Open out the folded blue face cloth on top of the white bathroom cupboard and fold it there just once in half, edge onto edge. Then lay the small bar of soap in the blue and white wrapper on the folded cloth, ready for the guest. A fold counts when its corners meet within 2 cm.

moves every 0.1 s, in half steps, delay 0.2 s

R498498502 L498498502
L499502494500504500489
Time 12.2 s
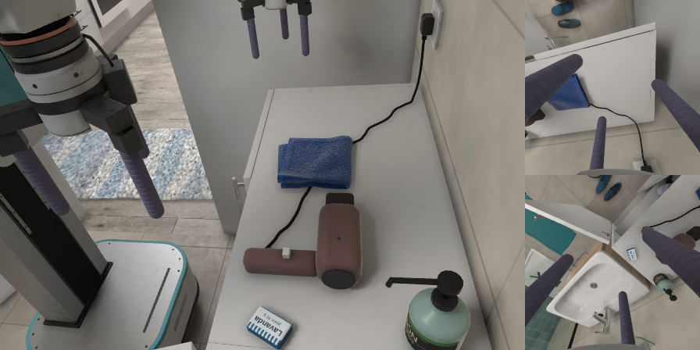C541 R451572332500600500516500599116e356511305 L501596470500600500516500599116e412492488

L500518465500518500500
L506534436500532500482
L510542423500536500500
R500502498 L507542420500538500489
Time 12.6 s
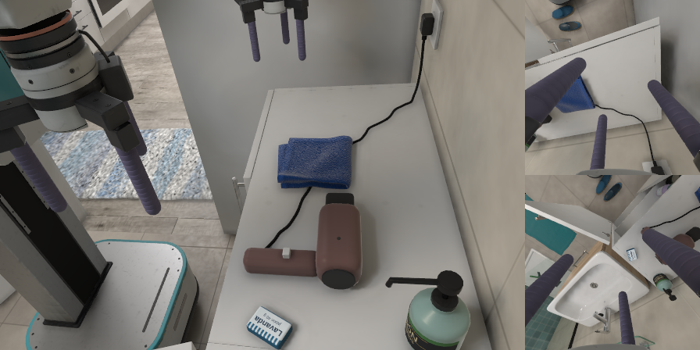C541 R450572333500600500516500599116e357511305 L500599465500600500526500597100e414494487

L502536425500538498500
R492494503 L500534427500538498489
L501534429498538498500
L504540426498536500490
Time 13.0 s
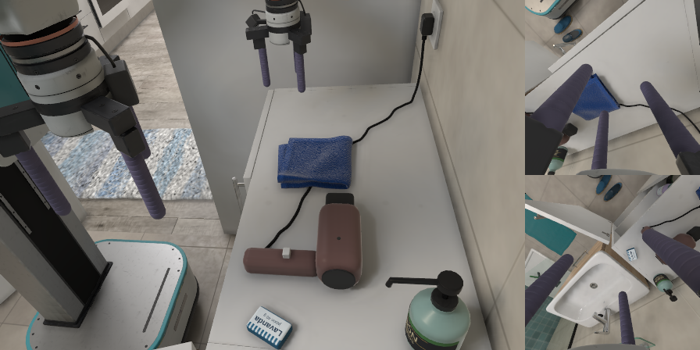C541 R451572332500600500516500599116e356511305 L503608448500600501553500585078e419501481

L508540426500536500500
L506538424500538498489
L502536425500538498500
L499536431498536498494
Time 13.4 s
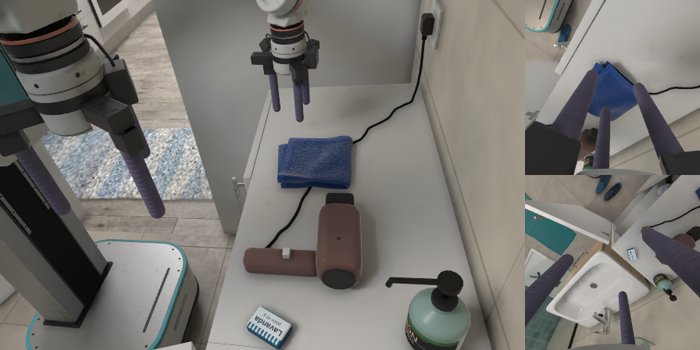C541 R451573332500600500516500599116e357511305 L504617431499600501575500566057e425510474

L501544445498528498500
L504550461500520498500
L503554479500510500500
L499550496
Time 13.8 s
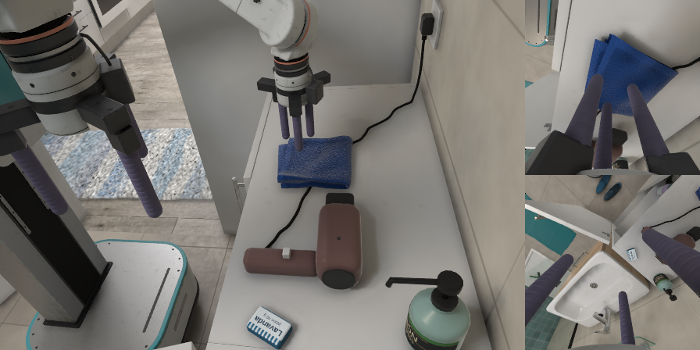C541 R451572332500600500516500599116e356511305 L505627417500600500589500546044e429521466

L496528503498500498500
L498506502
hold
hold
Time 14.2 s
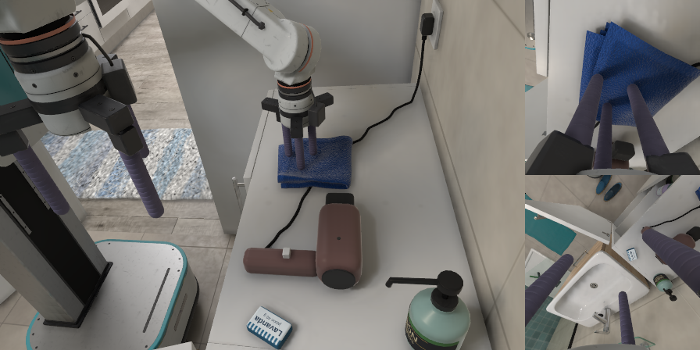C541 R451572332500600500516500599116e356511305 L505635415500600500590500543044e432528464

hold
R498498502
L496496503
L497496505
hold
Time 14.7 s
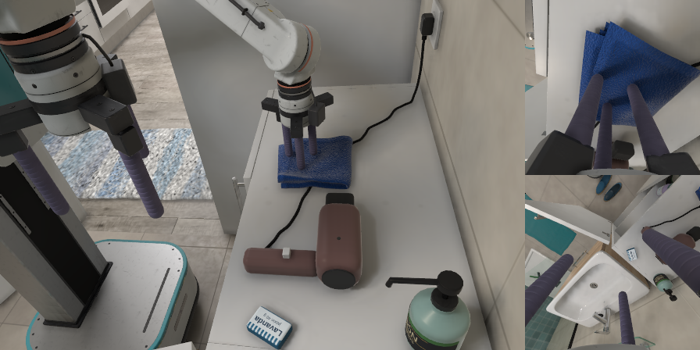C541 R451572332500600500516500599116e356511305 L505635415500600500590500543044e432527464

hold
hold
hold
hold
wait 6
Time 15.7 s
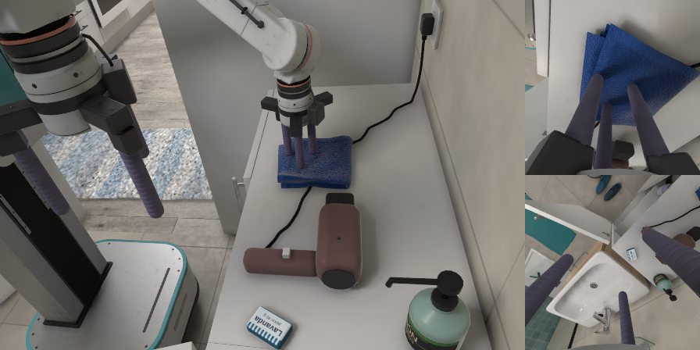C541 R451572332500600500516500599116e356511305 L505635415500600500590500544044e431527464

hold
L498500502
L498502502
L498504502
hold
L498502500
L496502501500496500500
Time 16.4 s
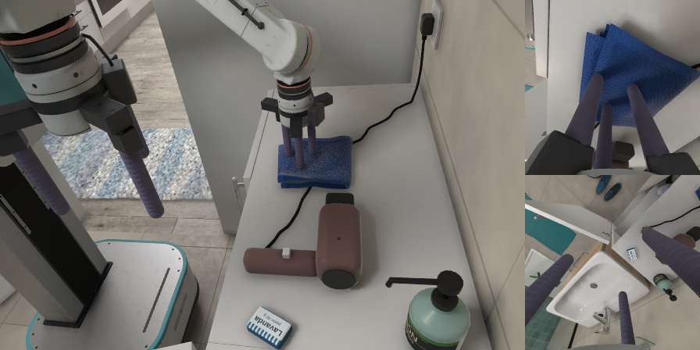C541 R451572332500600500516500599116e356511305 L505636416500600500590500544044e432527464

L493502495500482500500
L491502491500470500500
L490502489500464500500
L490502487500462500500
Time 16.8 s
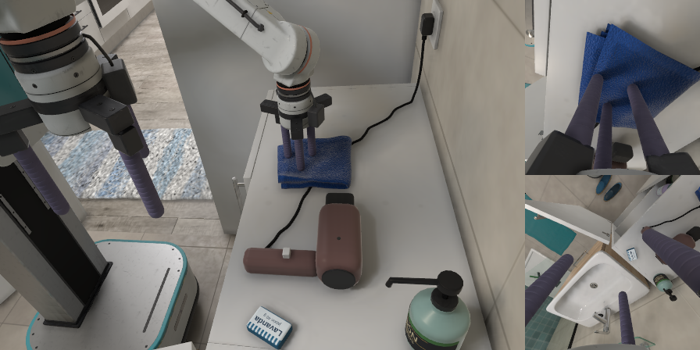C541 R451572332500600500516500599116e356511305 L504636415500600500587500549044e431527463

L490502487500462500500
L490502489500462500500
L488502488500462500500
L490502487500464500500
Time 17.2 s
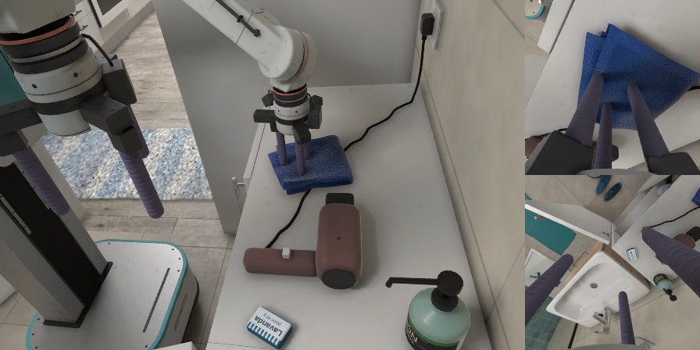C541 R451572332500600500516500599116e356511305 L502637412500600500570500572044e429527459

L490502487500464500500
L490502489500462500500
L488504490500462500500
L488504488498462500500
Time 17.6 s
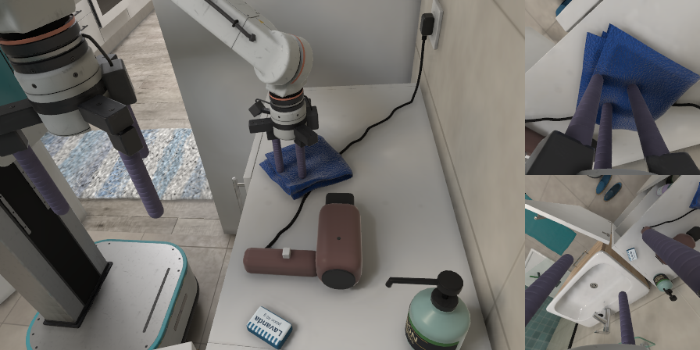C541 R451572332500600500516500599116e356511305 L501637409500600501546499589044e427527455

L490504487498464500500
L490504487500464500500e499506492
L488504488500462500500
L488504488500462500500e504506499
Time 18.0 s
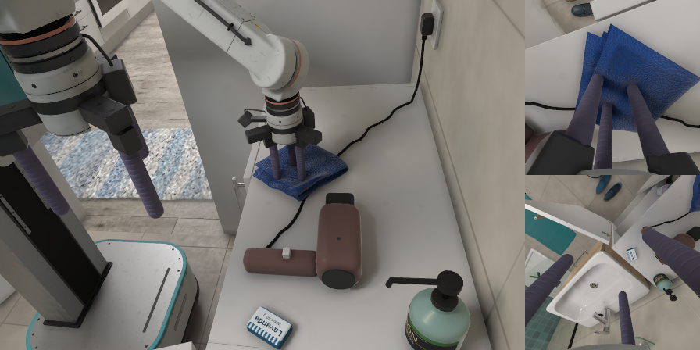C541 R451572332500600500516500599116e356511305 L499638406500600500519500598044e425527451

L488504488500464500500
L490506489498462500500e502506500
L488506488498462500500
L488504488500464502500e500506498
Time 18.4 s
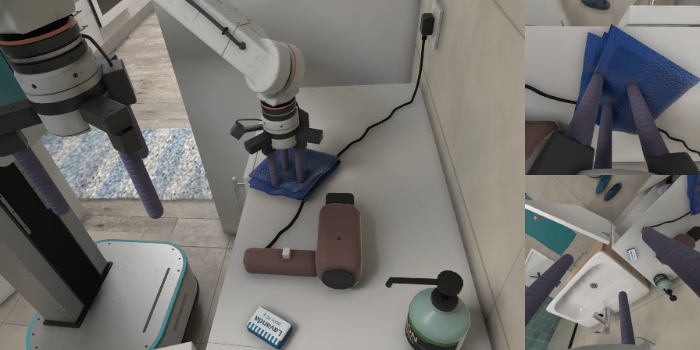C541 R451572332500600500516500599116e357511305 L497638403500600501490499599044e424527450

L488504488500464502500e502506500
L490506489500466500500e502504500
L493506493500480500500
hold
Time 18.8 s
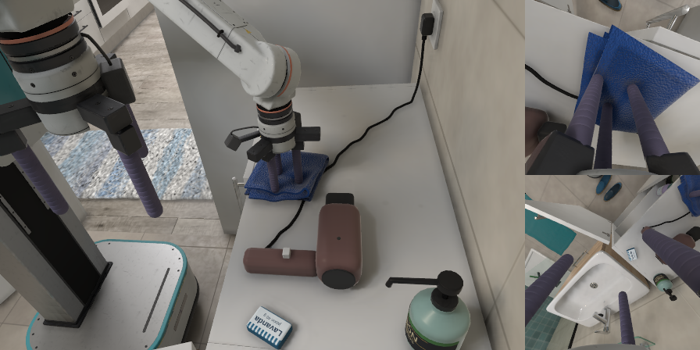C541 R451572332500600500516500599116e357511305 L495638400500600500462500592044e424528450

hold
hold
hold
L496474501e505488517
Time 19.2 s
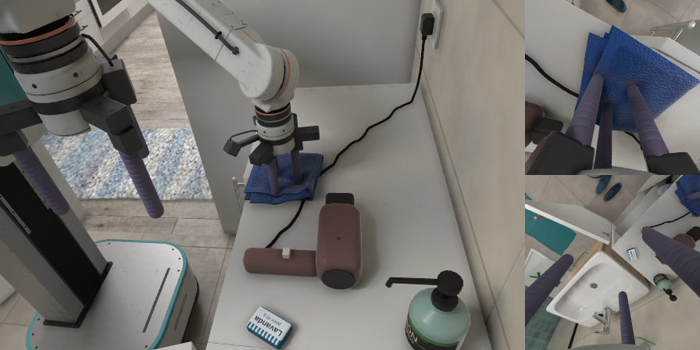C541 R451572332500600500516500599116e357510305 L494638399500600501453500588044e424528449

L494448499498504500497e507474531
L496458499498516500500e511484533
L496482499500528500496e519502529
L496496499500534500500e521510527
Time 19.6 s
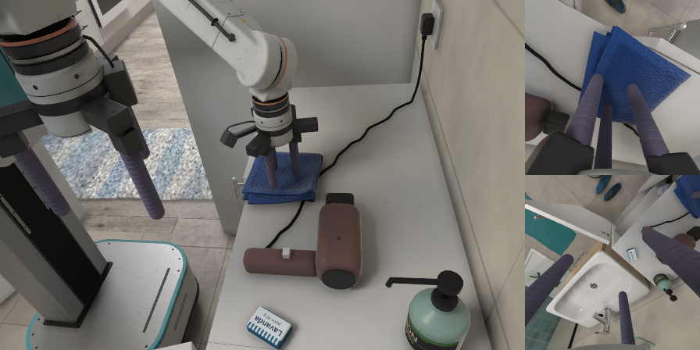C541 R451573332500600500516500599116e357511305 L494631399500600500456500590041e424524453

L497498496500534500500e518512523
L495498497500534500500
L495500497498534500496
L495502497498532500500
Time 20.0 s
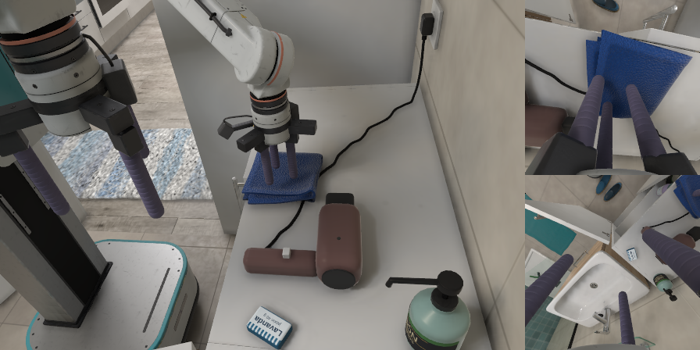C541 R451572332500600500516500599116e356511305 L493630398500600500480500598040e428525459

L495502497500532500500
L495502497500532500500
L496506499500530500500
L496524499500518500500
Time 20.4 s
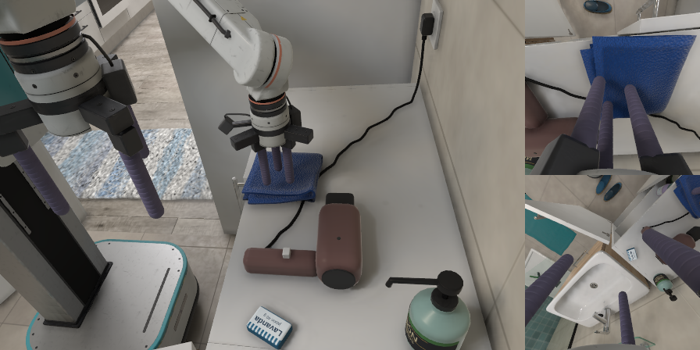C541 R451572332500600500516500599116e356511305 L492631396500600500505500600036e429526460

L498538498500506500497
L498528498
hold
L496500503
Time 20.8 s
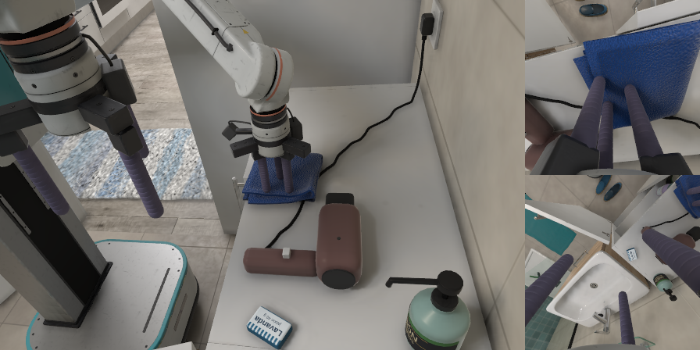C541 R451572332500600500516500599116e356511305 L492637396499600500517500599036e431530460

hold
hold
hold
hold
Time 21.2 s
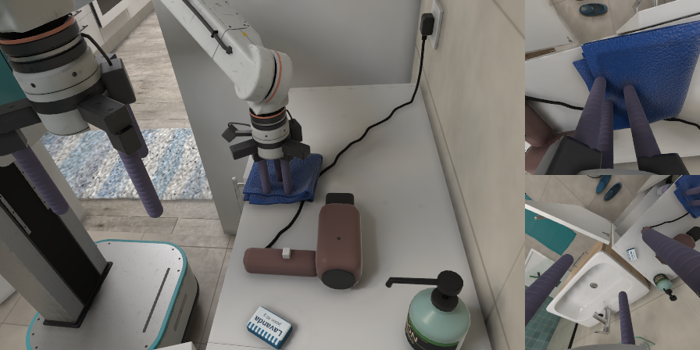C541 R451572332500600500516500599116e356511305 L492637396500600500517500599033e431530460

L498500502
L498502502
hold
L498502502498500500492
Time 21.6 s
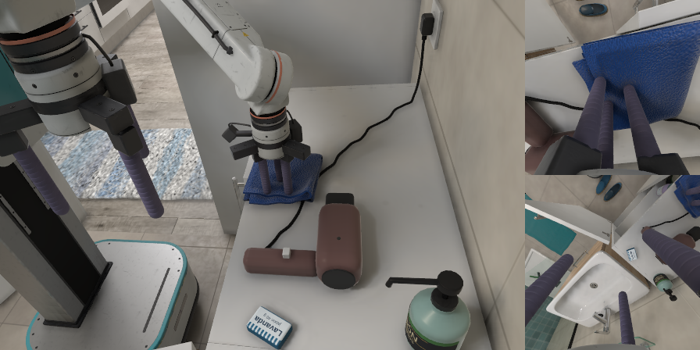C541 R451572332500600500516500599116e357511305 L492637396500600500517500599033e431531460

L499502504
L499504504500500500490
L499502504500500500493
L499502504500500500490
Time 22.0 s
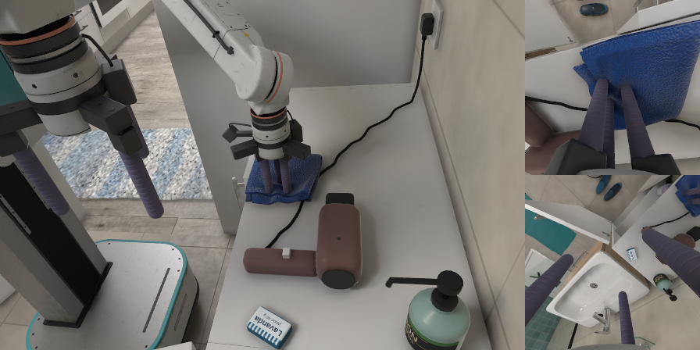C541 R451572332500600500516500599116e357511305 L492638396500600499517501599024e431531460

L499504506
L499504506500500500497
L499502506
L499502506
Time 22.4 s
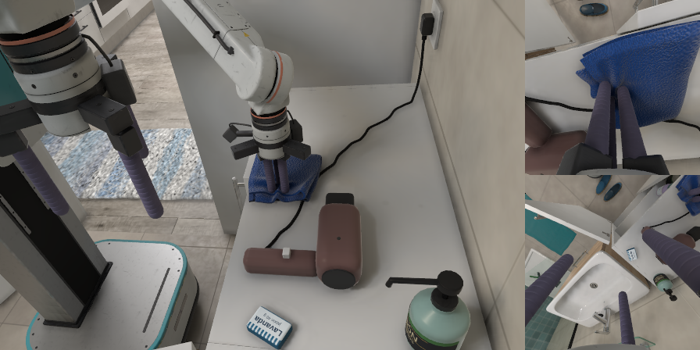C541 R451572332500600500516500599116e356511305 L492638396500600499517501599013e431531460

hold
hold
hold
R498498502 L499486508
L500468512
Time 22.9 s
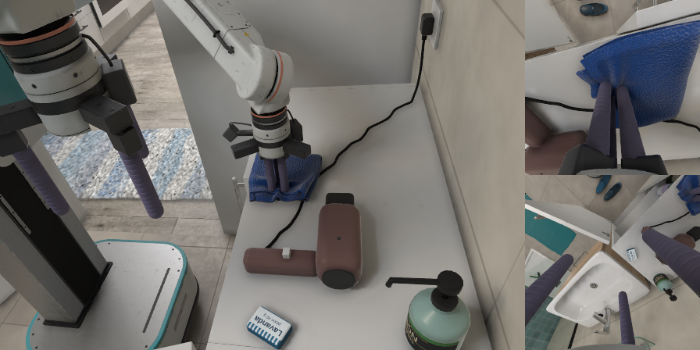C541 R451572332500600500516500599116e356511305 L492638396500600499517501599013e431530461

L500460512
L500460510
L499474506
hold
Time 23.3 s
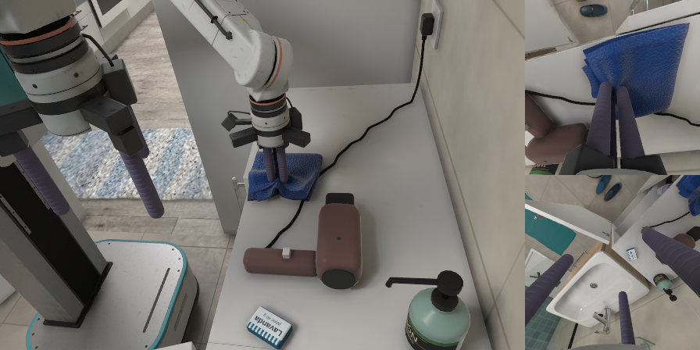C541 R451572332500600500516500599116e356511305 L492631398500600499517501599012e430526462

hold
hold
hold
hold
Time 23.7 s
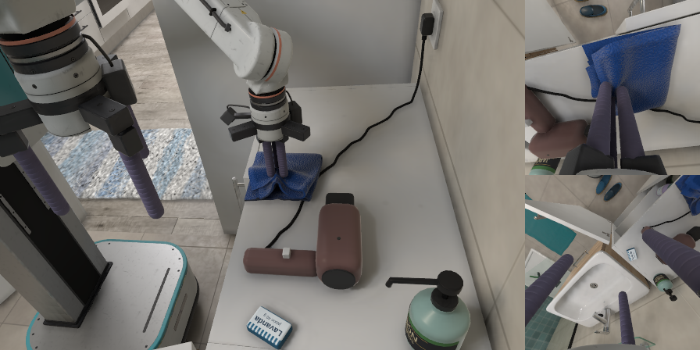C541 R451572332500600500516500599116e356511305 L492629399499600499517501599012e430525463

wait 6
L497516496
L496534490502498500500
L496536490
L499526494500500498508
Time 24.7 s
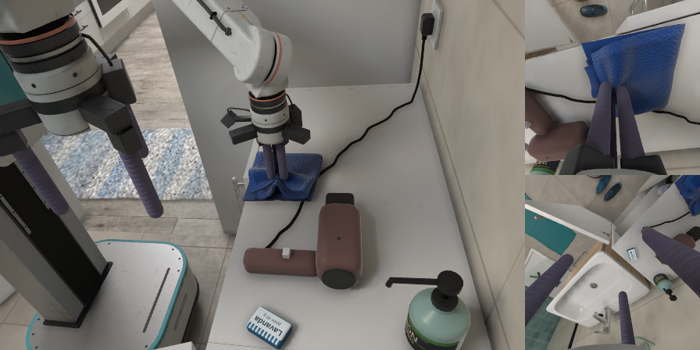C541 R451572332500600500516500599116e356511305 L492632398499600500516501599012e430526462

L498512498
hold
L498498502500500500500
L500500502500500500514
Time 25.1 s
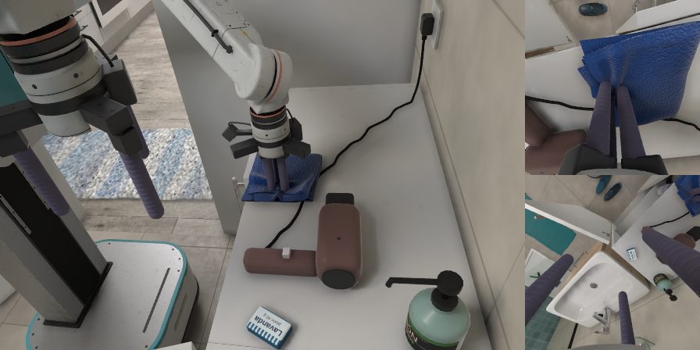C541 R451572332500600500516500599116e356511305 L492637396500600500516500599020e430529460

L500500500
L498498500
L498498500
hold
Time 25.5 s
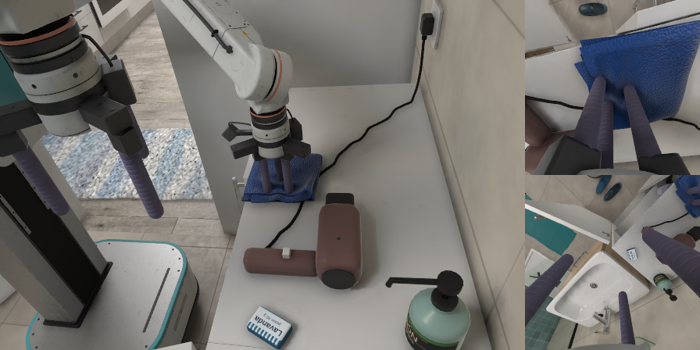C541 R451572332500600500516500599116e356511305 L492637396500600500516500599034e430530459

hold
hold
hold
hold
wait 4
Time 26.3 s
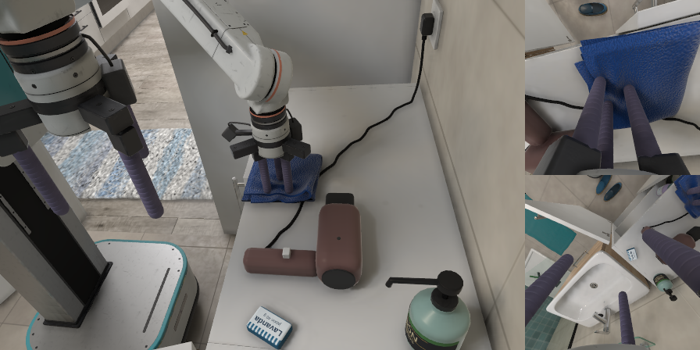C541 R451572332500600500516500599116e356511305 L492637396500600500516500599034e430530459

hold
L498502500
L498504498500500500491
L498502500
L499500504500500500490
L499500506500500500490
L499500506500500500490
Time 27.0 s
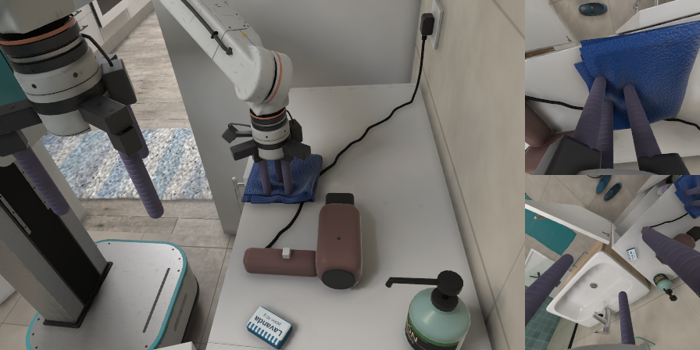C541 R451572332500600500516500599116e356511305 L492637396500600500516500599029e430530459

L499500506500500500491
hold
L499500504
L499498506
